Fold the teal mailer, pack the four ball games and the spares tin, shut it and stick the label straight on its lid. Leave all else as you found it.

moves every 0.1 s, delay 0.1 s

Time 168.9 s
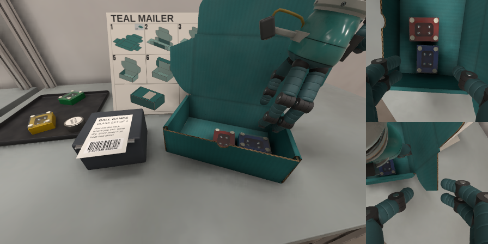C536 R568503319473585545544469584038t500472645i512527646m488527646e614428228 L539533311480598507532500595072t500545646i512456647m488456647e482449293 E516537

hold
L491497503
L475490508
L461488513500504500500e465475516
L452493513500510500500
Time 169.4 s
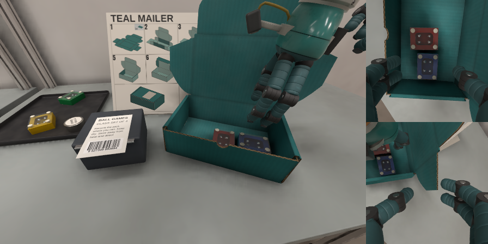C536 R568503319473585546544469584038t500472645i512527646m488527646e614428228 L532531314480598507533500594072t500545646i512456647m488456647e477446296 E516537

L447499512500514500500
L447500513500516500500
L446501513500516500500
L446502512500515500500
L446502512500515501500
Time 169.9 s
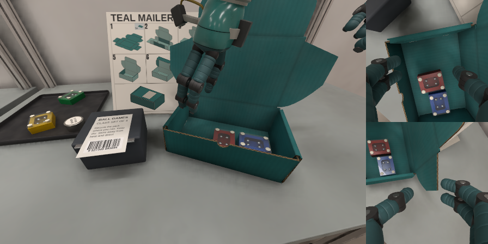C536 R568502319473585545544469584038t500472645i512527646m488527646e615428228 L503530321483598512557499582072t500545646i512456647m488456647e451435303 E516537

L447501512500515501500e452491499
L447501513500516500500e451492496
L447501513500516500500e450494494
L446503513500515500500e450499492
L447502516500515500500e451500489
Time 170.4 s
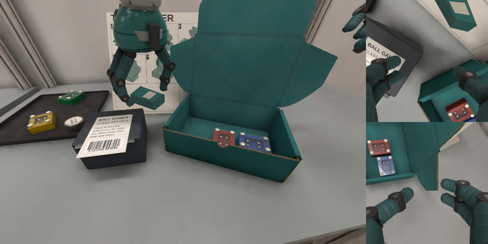C536 R568503319473585545544469584038t500472645i512527646m488527646e615428229 L474531328487598516578500562072t500545646i512456647m488456647e424431303 E516537

L449501519500515500500
L450503522500515501500
L451503526500515501500
L452504528500515500500
L453504528500516500500e472507486
